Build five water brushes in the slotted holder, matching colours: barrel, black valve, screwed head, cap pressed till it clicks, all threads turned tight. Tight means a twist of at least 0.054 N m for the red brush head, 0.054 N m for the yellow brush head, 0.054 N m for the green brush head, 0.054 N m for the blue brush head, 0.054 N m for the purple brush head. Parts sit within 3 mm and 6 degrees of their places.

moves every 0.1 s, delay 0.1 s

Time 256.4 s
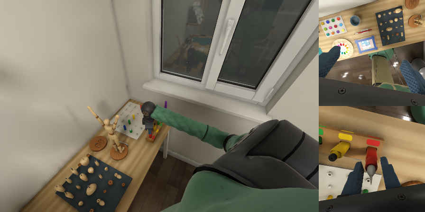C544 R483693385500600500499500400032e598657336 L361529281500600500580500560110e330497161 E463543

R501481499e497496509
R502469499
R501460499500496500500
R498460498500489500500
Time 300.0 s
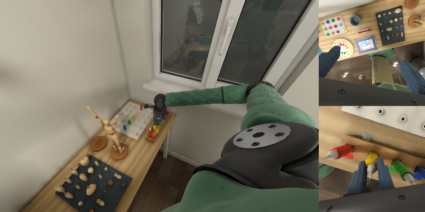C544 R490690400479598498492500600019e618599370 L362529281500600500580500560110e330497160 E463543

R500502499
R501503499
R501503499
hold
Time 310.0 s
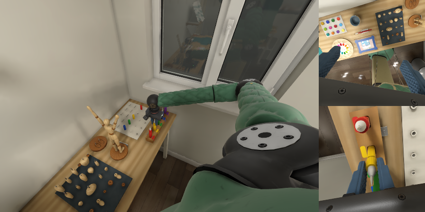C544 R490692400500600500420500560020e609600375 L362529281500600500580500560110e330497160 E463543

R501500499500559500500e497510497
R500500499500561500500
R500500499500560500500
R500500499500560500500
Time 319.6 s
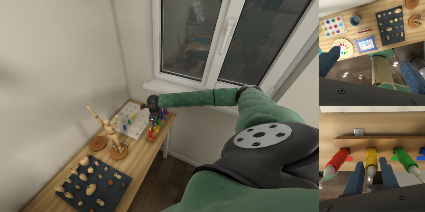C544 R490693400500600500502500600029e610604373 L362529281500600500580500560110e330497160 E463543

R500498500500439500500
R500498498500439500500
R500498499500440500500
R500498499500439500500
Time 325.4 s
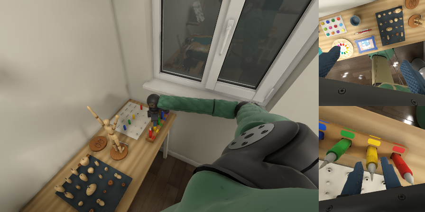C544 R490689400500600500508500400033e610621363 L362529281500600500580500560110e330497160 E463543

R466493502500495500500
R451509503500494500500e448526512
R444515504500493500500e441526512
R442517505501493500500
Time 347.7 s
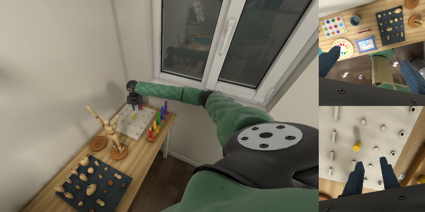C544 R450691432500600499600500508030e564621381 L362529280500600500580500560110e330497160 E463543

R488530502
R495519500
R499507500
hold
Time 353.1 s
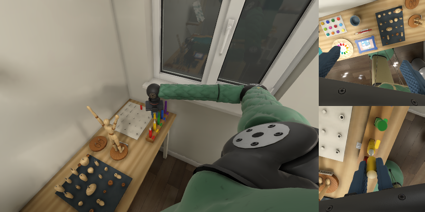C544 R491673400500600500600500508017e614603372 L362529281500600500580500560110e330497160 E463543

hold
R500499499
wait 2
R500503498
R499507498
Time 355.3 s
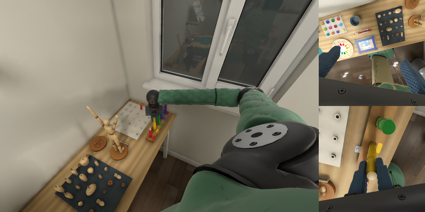C544 R490683399500600500600500508017e612607370 L362529281500600500580500560110e330497160 E463543

hold
hold
hold
hold
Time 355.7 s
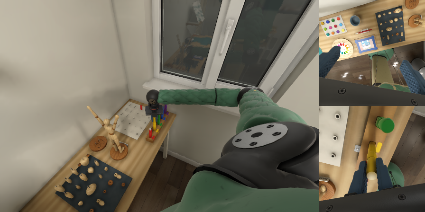C544 R490683399500600500600500508017e612607371 L362529281500600500580500560110e330497161 E463543

R500499500
hold
hold
hold
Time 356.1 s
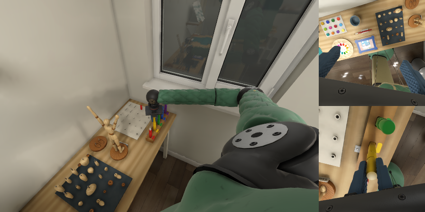C544 R490683399500600500600500508017e611607371 L362529281500600500580500560110e330497160 E463543

hold
R500505499
R500511499
R500509499
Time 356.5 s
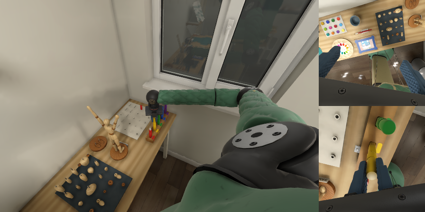C544 R490685399500600500600500508017e611608371 L362529281500600500580500560110e330497160 E463543

R500502499500500501513
hold
hold
hold
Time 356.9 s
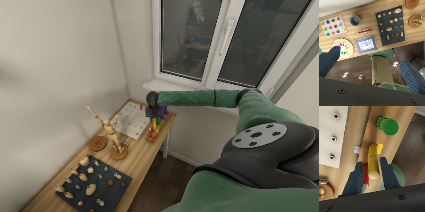C544 R490686399500600500600500508030e611608370 L362529281500600500580500560110e330497160 E463543

R501498500
R501493499
R500486500
R498476505501501500500
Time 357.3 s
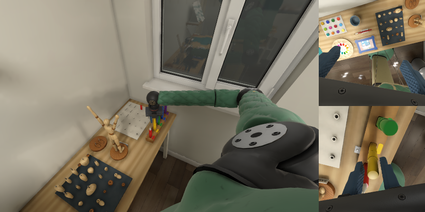C544 R490684400500600500600500508030e611607371 L362529281500600500580500560110e330497160 E463543

R493470513502502499500
R485472528503504499500
R477479543504505499500e467505516
R473492552505506500500e459509517
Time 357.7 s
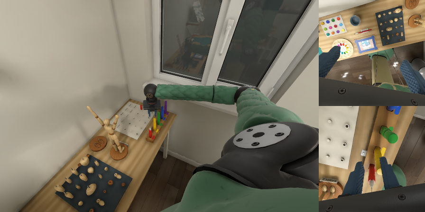C544 R484674411501600504600499504030e605607375 L361529281500600500580500560110e330497161 E463543

R471503554506507500500
R473513552506507500500
R473518552506506500500
R475521550506506500500
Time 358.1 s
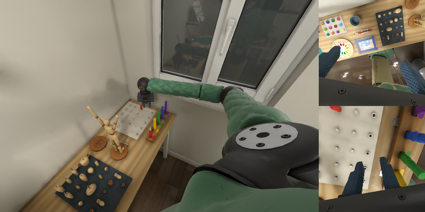C544 R473678432502599510600499494030e590612379 L362529281500600500580500560110e330497160 E463543

R475525549506506500500e449516508
R477531545506505500500e449516506
R478536541505505500500e449516504
R482538535505504500500
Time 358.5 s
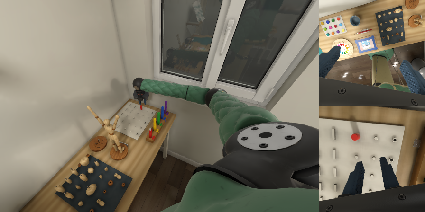C544 R463691451503599516599499486030e572618381 L362529281500600500580500560110e330497160 E463543

R486532529504503500500
R491524520503502500500
R495515512502502501500
R499507505502501501500
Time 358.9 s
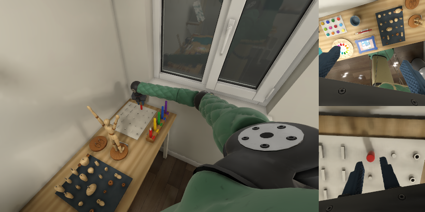C544 R459702460504598520598500482030e561622381 L362529280500600500580500560110e331497159 E463543

hold
R501499499
hold
hold
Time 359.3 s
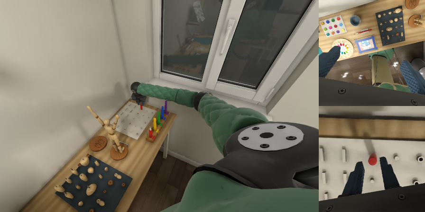C544 R458702461503598521598500482030e560622381 L362529280500600500580500560110e330497160 E463543

R501503500
R502508500
R502516499
R502520499
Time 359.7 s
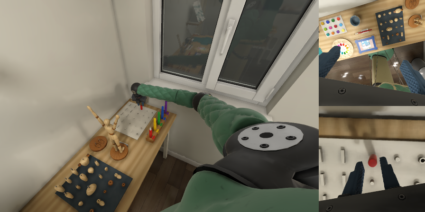C544 R459706461504598521598500482030e560624380 L362529280500600500580500560110e331497160 E463543

R501519499
R501513500
R500506500
R501502499
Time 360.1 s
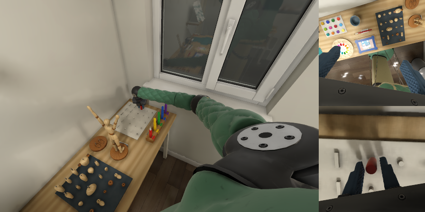C544 R459712461503598521598500482030e558626379 L362529280500600500580500560110e331497160 E463543

hold
R502499499500500500470
R501499500
hold
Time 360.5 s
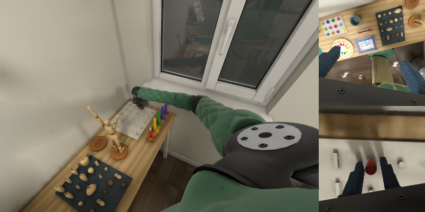C544 R459713461504598521598500482017e558626379 L362529280500600500580500560110e331497160 E463543

hold
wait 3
R501492499
R501484498e496493504
R504472490500498500500
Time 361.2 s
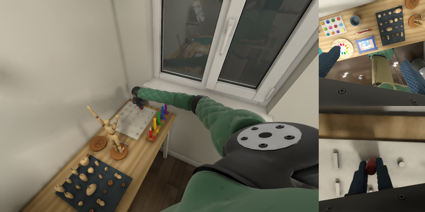C544 R459711461504598521598500482017e559625379 L362529280500600500580500560110e331497160 E463543

R508465478500496500500
R513461464499493500500
R516461454499491500500
R518464446499490500500e541487498
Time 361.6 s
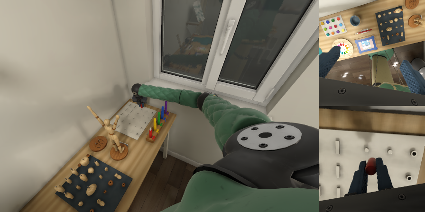C544 R462698451502598521599500489017e574620379 L362529280500600500580500560110e331497159 E463543

R518468444499489500500
R519471443499489500500
R519473441499489500500
R519475441499489500500
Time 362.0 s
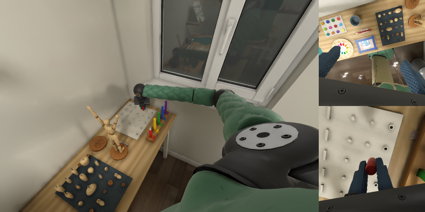C544 R469685429499598521600500504017e591614377 L362529281500600500580500560110e330497160 E463543

R520475439499488500500e530485494
R520478439499488500500e528484494
R520482439500488500500e526486493
R519488443500489500500
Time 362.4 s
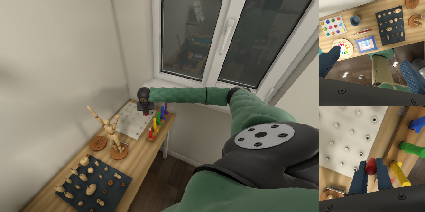C544 R477676404495598521598500521017e606607374 L362529281500600500580500560110e330497160 E463543

R517492449500490499500
R512495462499493499500
R507497477499496500500
R503498489
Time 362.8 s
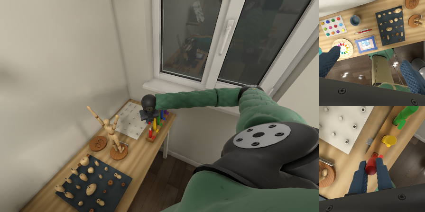C544 R483673387494598520595500533017e612605372 L361529281500600500580500560110e330497161 E463543

R501499496500499500500
R501499499
R501499499
hold
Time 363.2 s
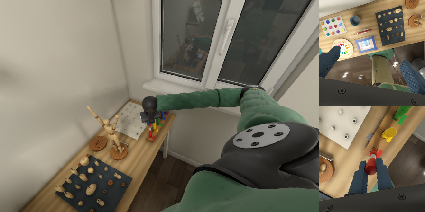C544 R483673385493598520594500534017e613604371 L361529281500600500580500560110e330497160 E463543

hold
hold
R501498499
hold
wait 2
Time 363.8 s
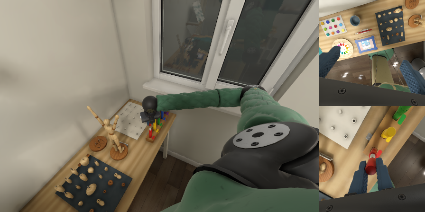C544 R483673385493598520594500534017e613604371 L361529281500600500580500560110e330497161 E463543

R501503498
R500508498
R500513499
R500516499
R501518499
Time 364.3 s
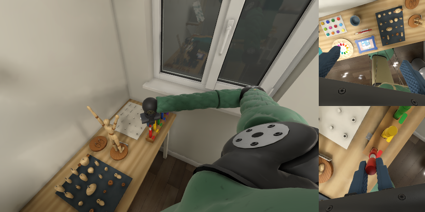C544 R483677385493598520594500534017e612607371 L362529281500600500580500560110e330497161 E463543

R501518499
R501517499
R500515499
R500512499
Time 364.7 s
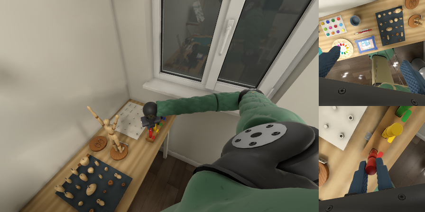C544 R483685384493598520594500534017e611610370 L362529281500600500580500560110e330497161 E463543

R501511499e495504501
R502513499
hold
R502503499
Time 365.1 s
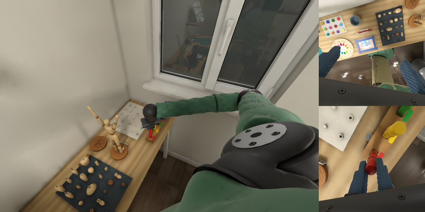C544 R483686386493597521594500534017e611610371 L361530281500600500580500560110e329497162 E463543

R502492500
R501490500
hold
hold
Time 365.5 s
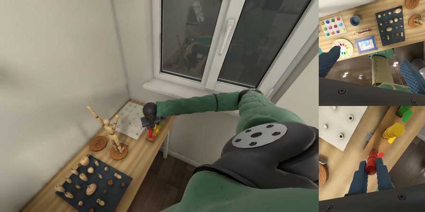C544 R483683384493598519594500534017e612608370 L361529281500600500580500560110e330497160 E463543

hold
hold
hold
hold
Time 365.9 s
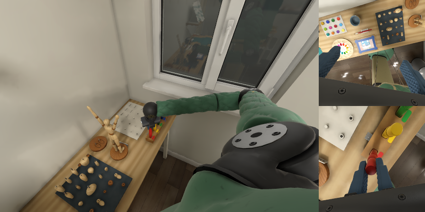C544 R483683385493598520594500534017e612608370 L362529281500600500580500560110e330497161 E463543

R501504500
R501508499
R501506499
R501501499500500500514
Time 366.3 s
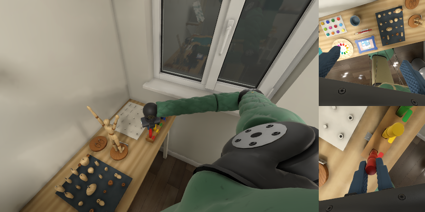C544 R483685384493598520594500534017e612609370 L362529281500600500580500560110e330497160 E463543

R501500499
hold
hold
R500497500
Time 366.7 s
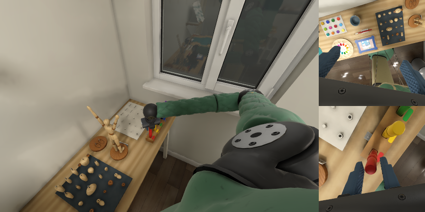C544 R483686385493598520594500534031e611609370 L361529281500600500580500560110e330497161 E463543

R500492499
R500484500
R498474507
R495466517500500500540
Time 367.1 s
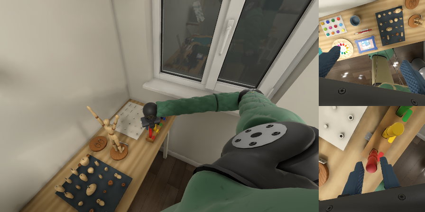C544 R483682385493598520594500534031e612607371 L362529281500600500580500560110e330497160 E463543

R489463532
R484464545e479492516
R483469547e477494516
R485472543e478496514
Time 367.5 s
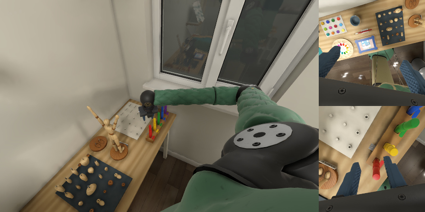C544 R478668400493598520594500534065e606603376 L361529281500600500580500560110e330497161 E463543

R489480529
R494487517
R498493507
hold
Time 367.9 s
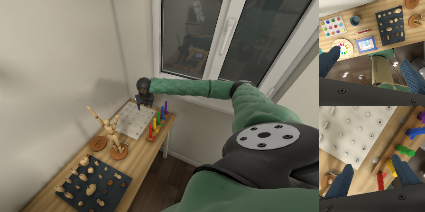C544 R474660410493598519594500534071e603602378 L362529281500600500580500560110e330497160 E463543

hold
hold
hold
hold
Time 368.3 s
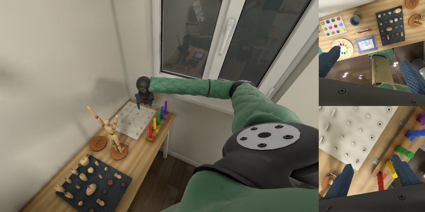C544 R474660411493598520594500534071e602602378 L362529281500600500580500560110e330497160 E463543

R505500496501498502464
R512500491503496505500
R523502484506493510500
R532504479509489514500
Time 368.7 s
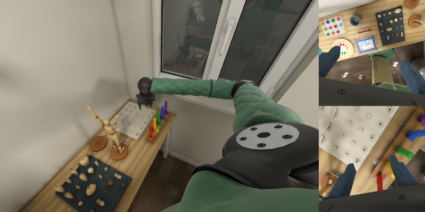C544 R477661409488597522593503537041e611599374 L362529281500600500580500560110e330497160 E463543

R539507482513486518500
R541511489516484520500
R541517501518483521500
R535518511518484520500
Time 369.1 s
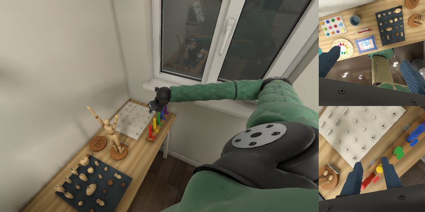C544 R491665404459585534581516557035e636583361 L362529281500600500580500560110e329497161 E463543

R528516514515488516500
R519512511511492511500
R515509509510494509500
R515508508509494508500
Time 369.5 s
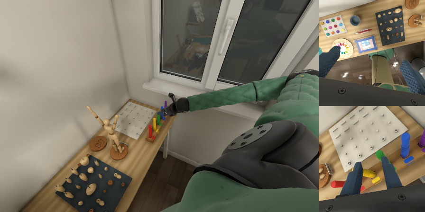C544 R501671409437566541567518572035e644575355 L361529282500600500580500560110e329497161 E463543

R514507506508495508500
R511505506507496506500
R508504505506497504500e501508497
R506503506505498503500e499508499
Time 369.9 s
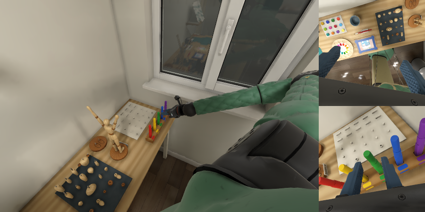C544 R506674412429556543560517578035e646576352 L361529281500600500580500560110e329497161 E463543

R505503506504498504500
R506503505504498504500
R505503504504498503500
R504502504504498503500
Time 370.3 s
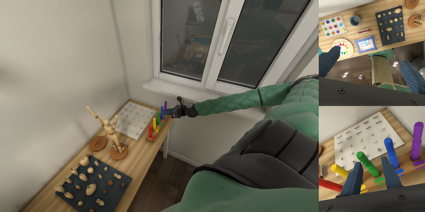C544 R508676415425550543557515581035e648581349 L361529281500600500580500560110e329497161 E463543

R506502505504498504500e505527484
R506504504504498504500e506535478
R505503505505498504500e505541474
R507503506505499503500e504548468
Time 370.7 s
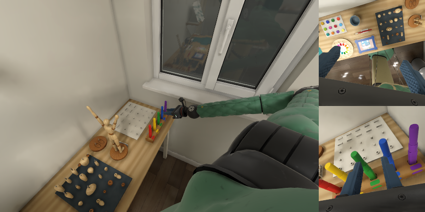C544 R510678418421544543553514583035e651593340 L361529281500600500580500560110e329497161 E463543

R509505510505499503500e501559460
R509506514506498504500e494570454
R508508517507498505500e485574455
R507509517506498505500e479568461
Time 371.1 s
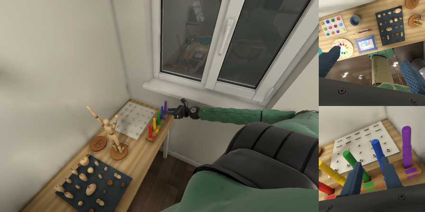C544 R513681423418536544551510586035e650619322 L361529281500600500580500560110e329497161 E463543

R505507517506498505500e476554473
R506509519507498505500e472551478
R508512526509497507500e463554482
R510514531510497508500e453557486
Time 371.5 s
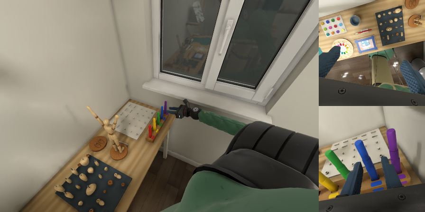C544 R516685431414526544547505588035e638641312 L361529282500600500580500560110e329497162 E463543

R508512526509498507500e458545492
R505507516506499504500e470527497
R502502507503500502500e484512501
hold
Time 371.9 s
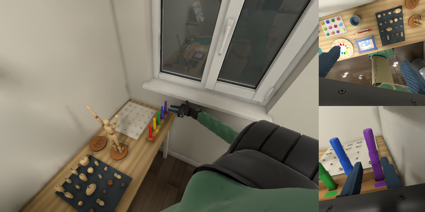C544 R519690440411514543544500590035e626654308 L361529282500600500580500560110e329497161 E463544

hold
hold
hold
R500498499
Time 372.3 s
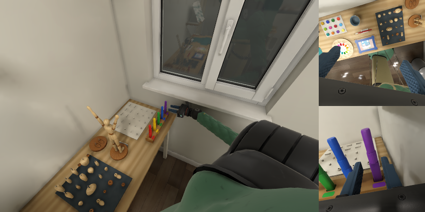C544 R519690441411514544544500590035e626654308 L361529281500600500580500560110e329497161 E463543

hold
R500498500
hold
hold
